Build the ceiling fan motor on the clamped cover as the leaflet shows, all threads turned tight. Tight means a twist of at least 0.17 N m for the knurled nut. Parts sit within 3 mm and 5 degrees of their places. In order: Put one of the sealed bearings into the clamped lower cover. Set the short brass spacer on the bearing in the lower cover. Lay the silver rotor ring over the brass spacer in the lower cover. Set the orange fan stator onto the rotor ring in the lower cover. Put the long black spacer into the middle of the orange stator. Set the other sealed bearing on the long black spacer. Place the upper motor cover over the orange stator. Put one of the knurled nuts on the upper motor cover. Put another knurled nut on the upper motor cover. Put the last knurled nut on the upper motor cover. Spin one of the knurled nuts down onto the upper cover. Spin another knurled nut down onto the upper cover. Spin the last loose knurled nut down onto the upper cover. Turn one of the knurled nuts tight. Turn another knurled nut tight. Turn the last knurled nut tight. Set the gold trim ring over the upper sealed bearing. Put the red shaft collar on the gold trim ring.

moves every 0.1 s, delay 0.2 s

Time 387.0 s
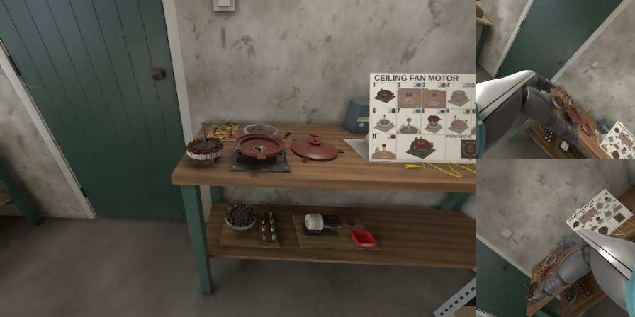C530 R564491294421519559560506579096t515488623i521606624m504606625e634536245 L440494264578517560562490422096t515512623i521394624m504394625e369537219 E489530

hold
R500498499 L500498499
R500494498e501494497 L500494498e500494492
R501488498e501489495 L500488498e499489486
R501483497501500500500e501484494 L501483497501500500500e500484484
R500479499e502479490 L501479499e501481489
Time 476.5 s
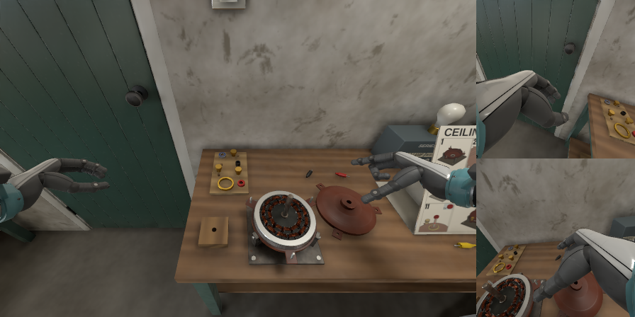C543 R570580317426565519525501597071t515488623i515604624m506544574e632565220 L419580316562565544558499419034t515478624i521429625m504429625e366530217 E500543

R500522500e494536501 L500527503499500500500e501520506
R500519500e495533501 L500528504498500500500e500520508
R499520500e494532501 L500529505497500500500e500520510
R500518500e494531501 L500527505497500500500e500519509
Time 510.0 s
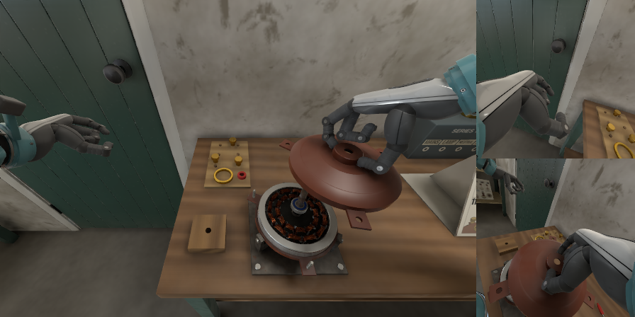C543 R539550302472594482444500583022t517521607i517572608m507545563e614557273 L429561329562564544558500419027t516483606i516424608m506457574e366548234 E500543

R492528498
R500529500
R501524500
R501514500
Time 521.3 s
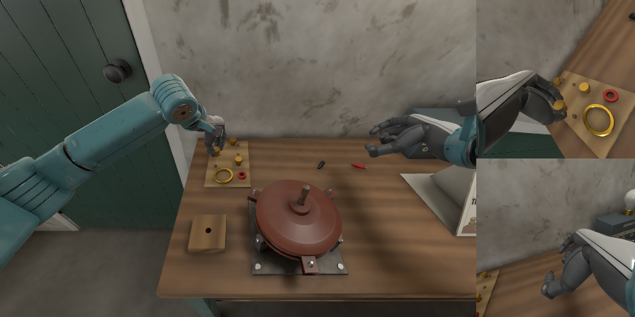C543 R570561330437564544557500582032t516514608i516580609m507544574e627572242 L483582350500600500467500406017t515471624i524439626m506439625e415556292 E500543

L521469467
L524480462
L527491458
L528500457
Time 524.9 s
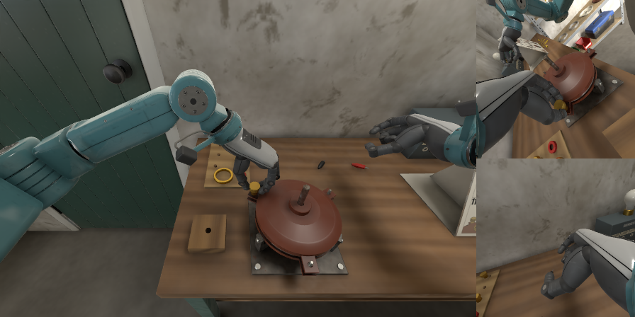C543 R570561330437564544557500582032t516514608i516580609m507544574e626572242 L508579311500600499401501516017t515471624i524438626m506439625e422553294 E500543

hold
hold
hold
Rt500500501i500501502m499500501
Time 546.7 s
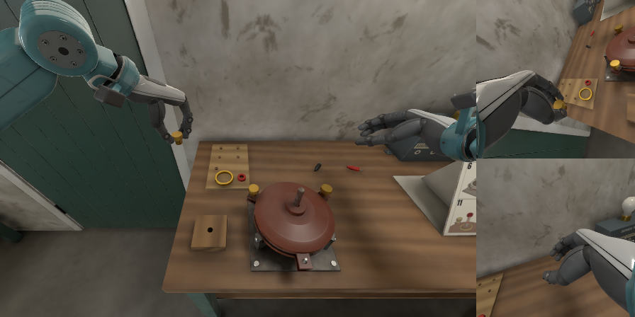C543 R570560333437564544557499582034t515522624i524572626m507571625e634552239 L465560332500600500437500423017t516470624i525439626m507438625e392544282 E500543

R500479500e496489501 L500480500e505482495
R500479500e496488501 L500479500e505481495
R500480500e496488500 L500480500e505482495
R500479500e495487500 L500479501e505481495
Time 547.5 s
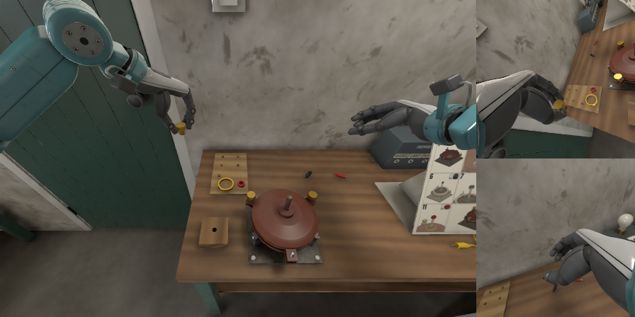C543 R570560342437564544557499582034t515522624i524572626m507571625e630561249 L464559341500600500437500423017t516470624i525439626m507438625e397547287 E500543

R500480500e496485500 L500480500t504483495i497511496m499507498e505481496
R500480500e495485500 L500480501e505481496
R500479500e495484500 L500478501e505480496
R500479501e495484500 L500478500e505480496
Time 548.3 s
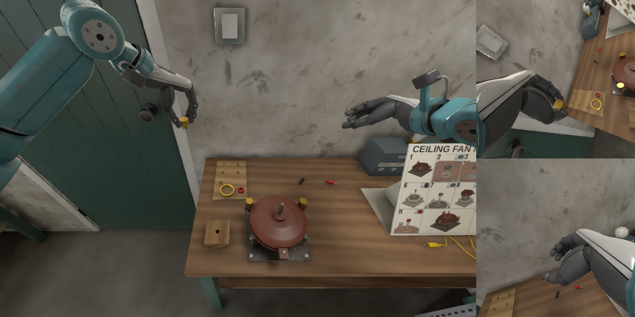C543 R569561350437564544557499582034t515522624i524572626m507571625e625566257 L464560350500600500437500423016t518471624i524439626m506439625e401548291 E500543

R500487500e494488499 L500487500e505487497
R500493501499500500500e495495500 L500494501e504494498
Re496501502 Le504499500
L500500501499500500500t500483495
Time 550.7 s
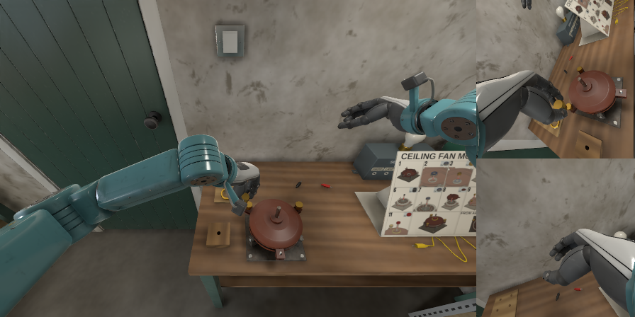C543 R569563353437564543557500582034t515522624i524572626m507571625e622570260 L507604316500600499437500423017t516471624i524439626m506438625e422579290 E500543

L532531472500500500500e528517494
L532531472
L530530474
L528529475
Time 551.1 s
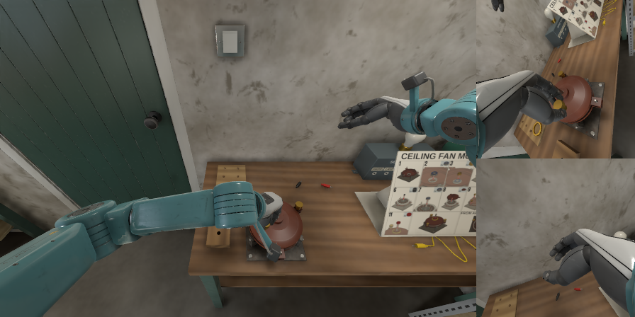C543 R569563353437564543557500582034t515522624i524572626m507571625e622570260 L519615306500600500436500423017t515470624i524439626m506438625e431585288 E500543

L519525483
L509520491
L503513497
hold
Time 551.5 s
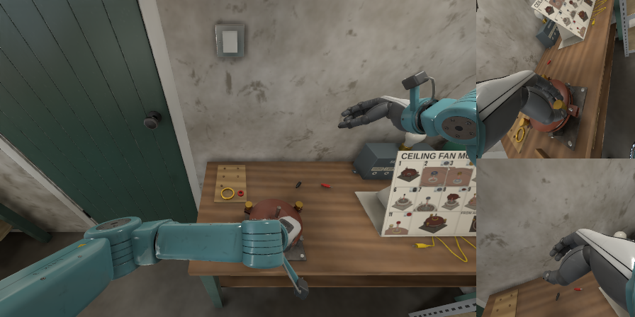C543 R569563353437564543557500582034t515522624i524572626m507571625e622570260 L529628298500600500436500423017t515470624i524439626m506438625e441592283 E500543

hold
hold
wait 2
L500501501501504500500
L499502502501508500500
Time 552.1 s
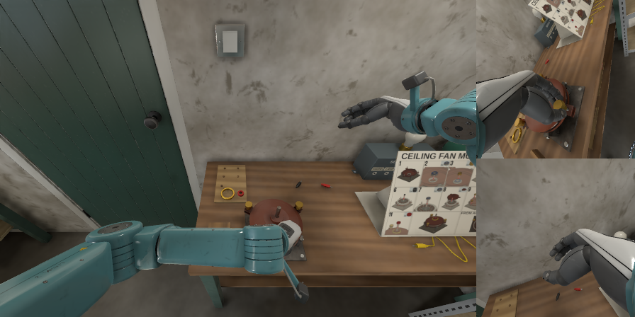C543 R569563353437564543557500582034t515522624i524572626m507571625e622570260 L530629297500600500436500423017t515470624i524439626m506438625e441593282 E500543

L499504502500513501500
L500504501500517501500
L500504500500519500500e489489509
L500503500500518499500e489488509
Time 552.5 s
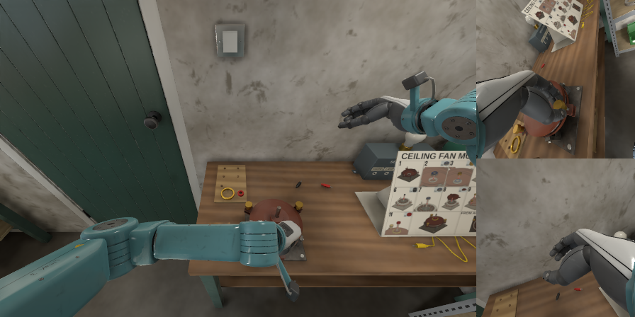C543 R569563353437564543557500582034t515522624i524572626m507571625e622570260 L529630298499600501424500435017t515470624i524439626m506438625e438591284 E500543

L499502500499511500500t503483495i498511496
hold
hold
L499502500500516500500
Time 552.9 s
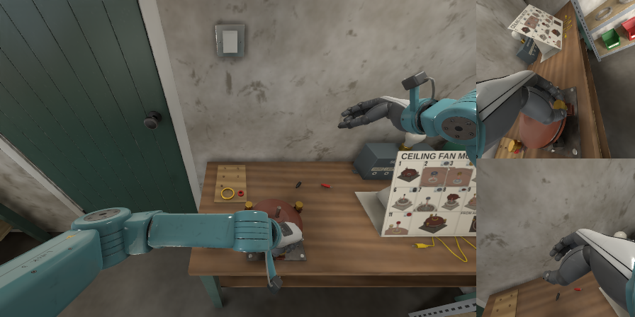C543 R569563353437564543557500582034t515522624i524572626m507571625e622570260 L529631298500600500414500449017t515470624i524439626m506438626e435588286 E500543

L499503500500533500500
L499503501500540500500
L499502500500540500500
L499501500500540500500
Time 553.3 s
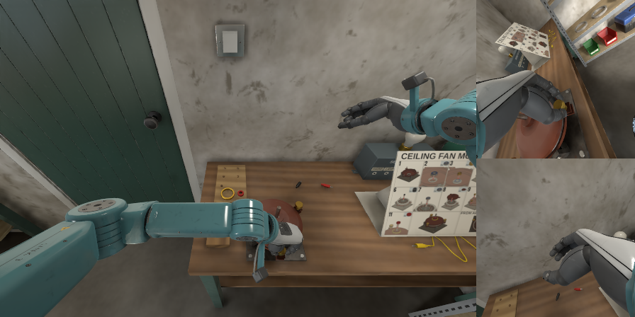C543 R569563353437564543557500582034t515522624i524572626m507571625e622570260 L529632298500600501401500484017t515470624i524439626m506438626e434581291 E500543

L499500501499538500500
L499499501499524500500
L500499500500510500500
hold
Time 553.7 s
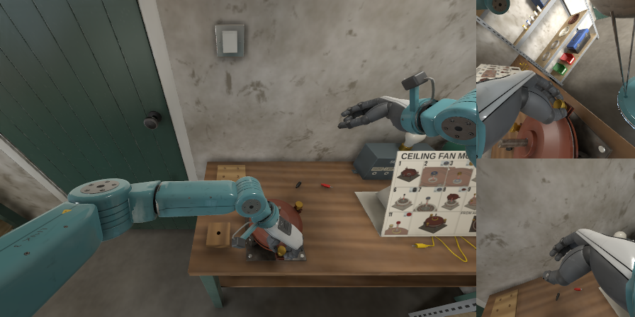C543 R569563353437564543557500582034t515522624i524572626m507571625e622570260 L529633298500600500405500532017t516469624i525438626m506437626e438575294 E500543

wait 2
L499499500t500492498i499506498m500504499
R500500500 Lt500499500i500500501m500500501
Lt500501500i500499500m500499500
L499498500t500502500i500499500m500498500
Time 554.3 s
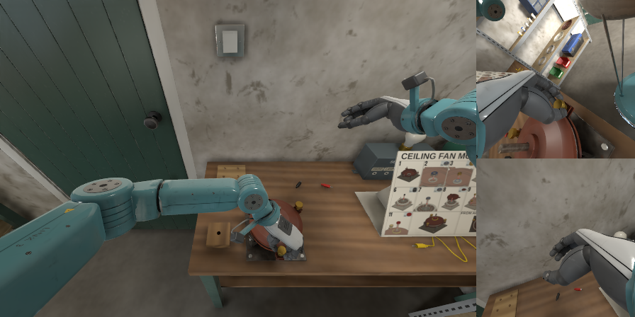C543 R569563353437564543557500582034t515522624i524572626m507571625e622570260 L529633298500600501406500534017t516470624i525438626m506437626e438575295 E500543

L499493500t500502500i500498499m500498499
L500486500t500503500i500498499m500498499
L500479500t500507500i500491499m500493499
L500474500t499505500i499493500
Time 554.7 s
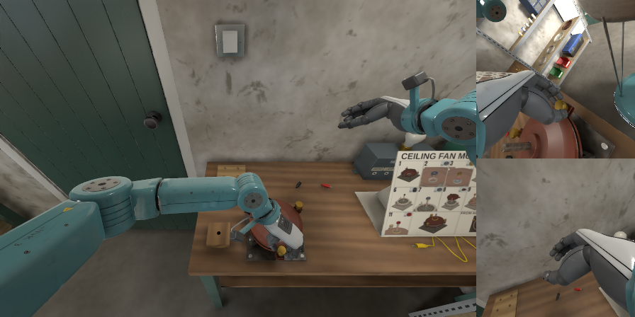C543 R569563353437564543557500582034t515522624i524572626m507571625e622570260 L529630298500600501406500534023t516472625i525435626m506434626e438574295 E500543

L500476500m500496500
L501480500i499500500
L500489499
hold
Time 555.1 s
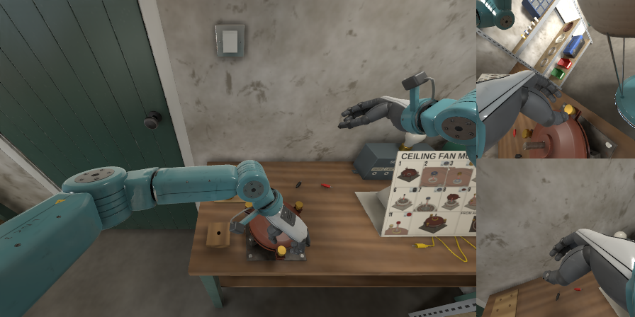C543 R570563353437564543557500582034t515522624i524572626m507571625e622570260 L529620298500600501406500534034t515477625i524428626m506428625e437569297 E500543

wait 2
Lt504498500i500496500
Lt528486498i502477499m501488502
Lt547465486i502455492m500465503
Lt547447469i502439476m499435489
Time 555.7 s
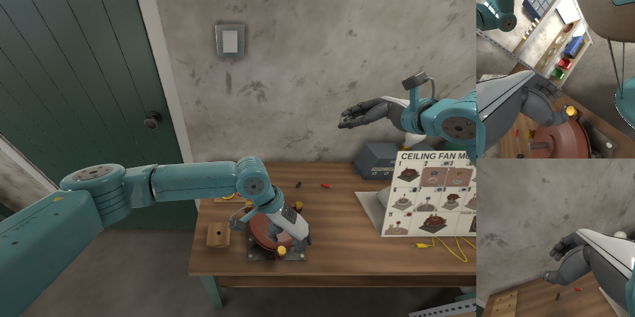C543 R569563353437564543557500582034t515522624i524572626m507571625e622570260 L529619298500600501406500534034t516477625i524428626m506428625e437569297 E500543

Lt522438457i501452474m498435476
Lt496449461i500477483m498457476
Lt486471478i500493493
Lt491491495i499502502m499496496
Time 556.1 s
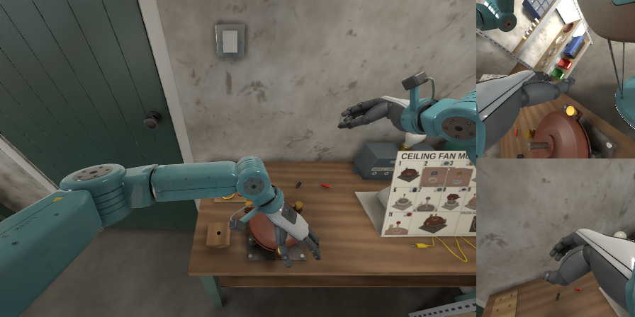C543 R569563353437564543557500582034t515522624i524572626m507571625e622570260 L529619298500600501406500534041t572417589i526362604m505359613e437569297 E500543

Lt496506505i494522517m499517512
Lt493520512i490556527m499570518
Lt482534511i493579520m501600486
Lt471544501i497570506m503582459
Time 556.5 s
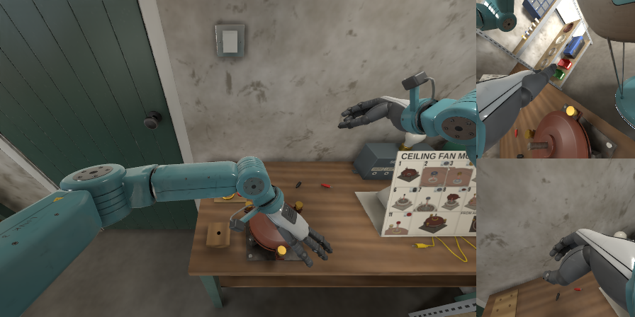C543 R569563353437564543557500582034t515522624i524572626m507571625e622570260 L529619298500600501406500534026t559400578i525366606m504353608e437569297 E500543

Lt472537495i500540497m502538456
Lt481523493
Lt491510496i501505498m500502493
Lt495503497i500501500m500501495
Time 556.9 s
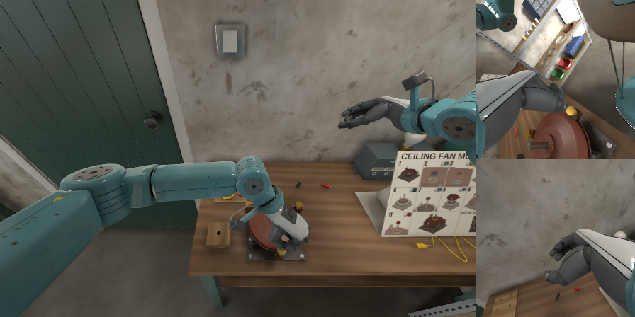C543 R569563353437564543557500582034t515522624i524572626m507571625e622570260 L529619298500600501406500534000t530448585i517450625m506456581e437569297 E500543

L500501501500496499500t498501498m500500496
L498502502499491497500t499501498
L497504503499487494500t499501498i500501500
L496506504499484493500t499500498
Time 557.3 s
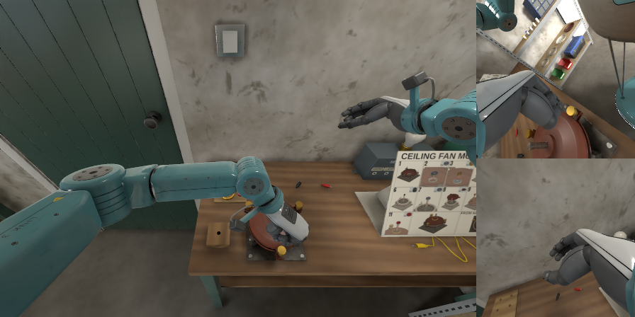C543 R569563353437564543557500582034t515522624i524572626m507571625e622570260 L529619298501600500405501530000t523456583i517452625m506456575e435570297 E500543

L496506504499483493500t498499498
L497505504499483493500i500499500
L497505504499484493500t499500499
L496506503499484493500
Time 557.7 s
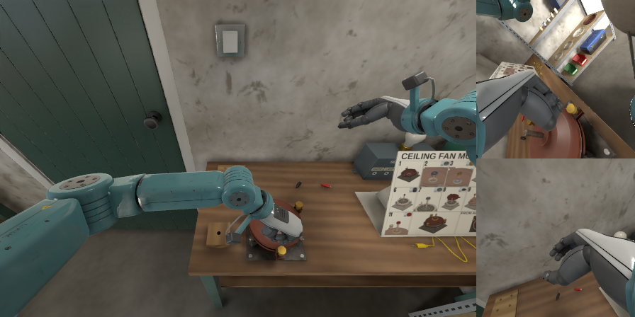C543 R570563353437564543557500582034t515522624i524572626m507571625e622570260 L528621299509600500401509511000t522456581i517453624m506456574e429573295 E500543

L496506503499483493500i500501500
L497506503499483493500i500502500
L497506504499483493500i500501500
L497506504499483493500
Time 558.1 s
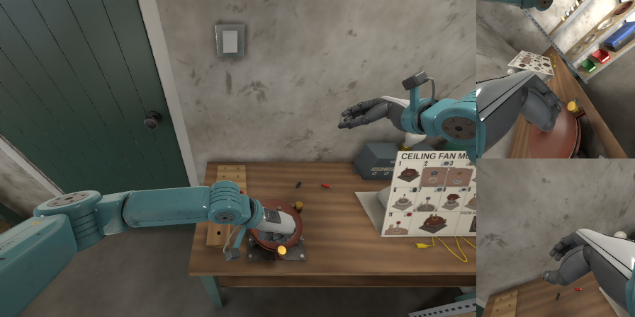C543 R570563353437564543557500582034t515522624i524572626m507571625e622570260 L527623301519598502403519486000t521456580i517452624m506456574e423581289 E500543

L496507504499483493500i500499500
L497509503499484493500
L497514502499487494500
L499519500500492496500
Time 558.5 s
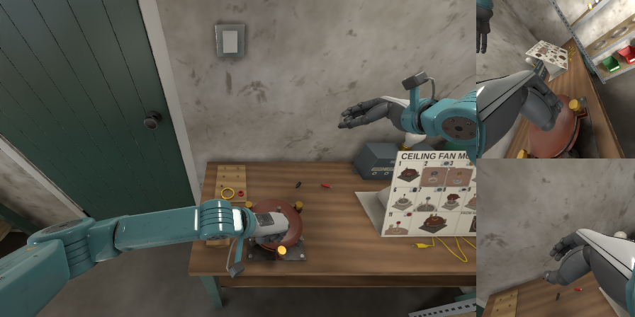C543 R570563353437564543557500582034t515522624i524572626m507571625e622570260 L526626303529595507413529460000t521456580i517454624m506456574e419594277 E500543

L500518500500496499500i500498501
L500510500
hold
hold
